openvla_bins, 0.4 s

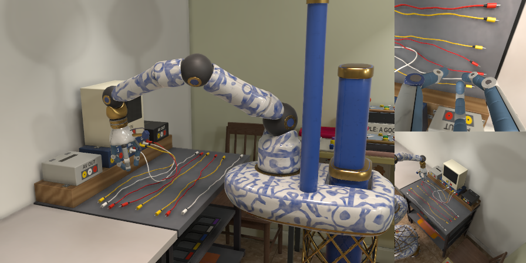R -244 121 1460, 13 94 32, -70 32 -64, 23, tips 0 -34 147, 10 6 147, -10 6 146. Base. Camera 608, -2 -97 -25

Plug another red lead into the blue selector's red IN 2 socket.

118 172 117 136 105 119 40 128 128 128 128 128 128 128 128 128 128 128 128
